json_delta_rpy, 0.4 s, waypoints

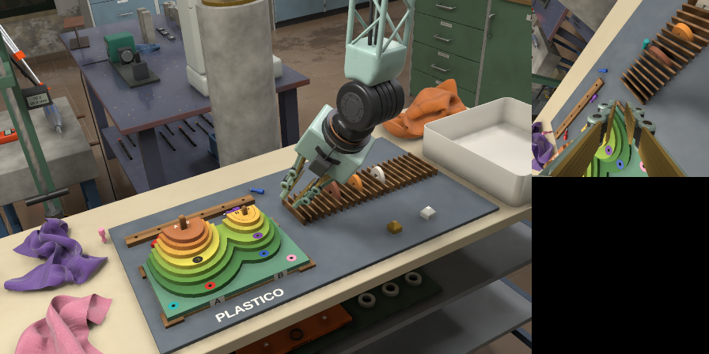R 748 286 111, 59 -7 -80, -79 -26 -56, 20. Camera 116 1029 751, 59 -62 -52, -75 -65 -9

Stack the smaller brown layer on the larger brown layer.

{"arm": {"position": {"x": 1.7, "y": -66.2, "z": 1.7}, "rotation": {"roll": 0.5, "pitch": 17.6, "yaw": 21.3}}}
